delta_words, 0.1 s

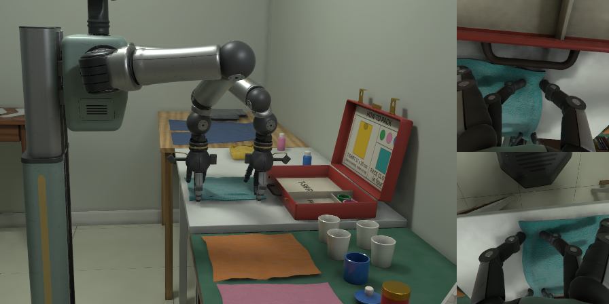R -84 513 1537, -1 100 4, -14 -4 99, 22, tips 0 -21 145, 23 103 129, 0 19 146, -23 100 131. L 110 514 1562, -5 100 2, 14 3 -99, 22, tips 0 20 145, 23 -100 132, 0 -19 146, -23 -103 129. Base. Camera 1312, 1 24 97, 100 -3 0

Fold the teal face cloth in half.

R down 3 away 2 tipaway 0 close 8t500504500i500499500m500496500r500503497 L left 1 down 3 away 3 tipaway 0 close 8t500495500i500496497m500504501r500500500 B500500500
